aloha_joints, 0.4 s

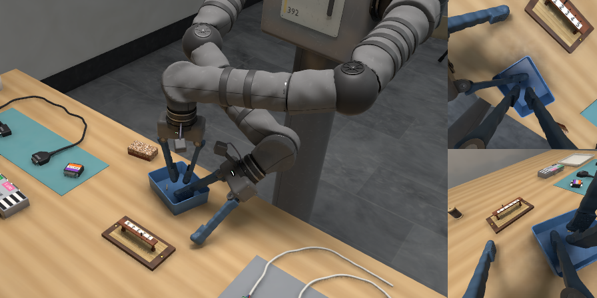R joints 70 -13 -106 64 67 -116 -24, 612 79 22, 69 -39 -60, -48 -88 1, 124. L joints 81 12 -94 79 -128 99 -108, 556 -4 55, 1 0 -100, 57 -82 1, 11. Camera 1160 620 798, -61 -51 -60, -67 74 6
[1.406, 0.211, -1.643, 1.372, -2.242, 1.719, -1.886, 0.09, 1.215, -0.228, -1.856, 1.113, 1.172, -2.031, -0.425, 1.00]

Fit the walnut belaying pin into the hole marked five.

[1.364, 0.220, -1.659, 1.367, -2.255, 1.679, -1.874, 0.09, 1.214, -0.226, -1.857, 1.114, 1.170, -2.029, -0.419, 1.00]
